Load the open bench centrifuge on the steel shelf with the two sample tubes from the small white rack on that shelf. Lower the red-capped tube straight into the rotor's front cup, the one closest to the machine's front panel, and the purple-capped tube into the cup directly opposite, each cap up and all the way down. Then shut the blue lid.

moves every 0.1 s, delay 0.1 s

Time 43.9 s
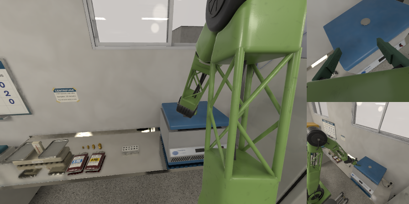C525 R562605433528556578594500467104e543476316

done
